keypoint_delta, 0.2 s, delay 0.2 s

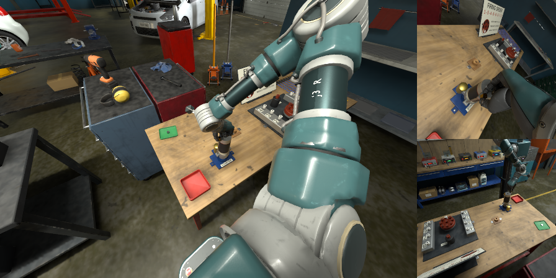R 50 492 419, -1 100 -1, 63 1 78, 2, tips 15 33 125, 16 57 126, 7 43 73, -10 40 65, -21 39 59. Base. Head -38 50. Camera 1552, 0 77 64, 100 0 0

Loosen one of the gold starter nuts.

R499499500519500503482499503t501515495i502488495m500500495r500500496l500500496 B500500500 E501500
